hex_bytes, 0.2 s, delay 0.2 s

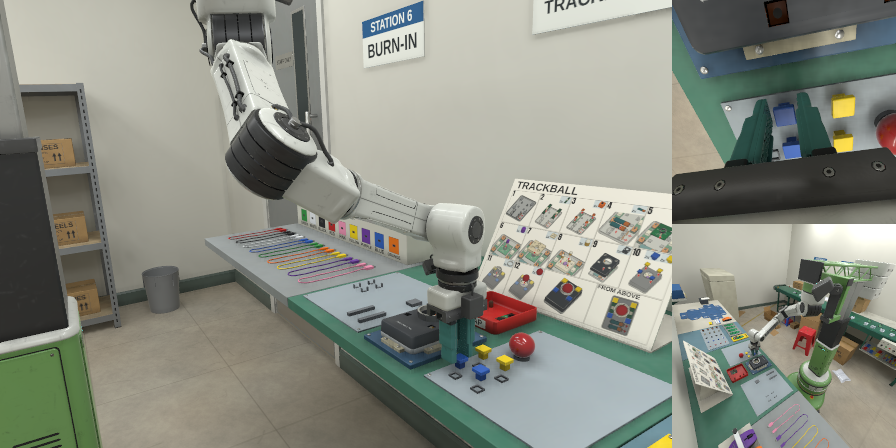R 192 413 780, 0 100 0, 86 0 50, 27. Base. Camera 440, -1 22 98, 100 5 0

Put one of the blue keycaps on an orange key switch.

800800800800800800E4A800800800
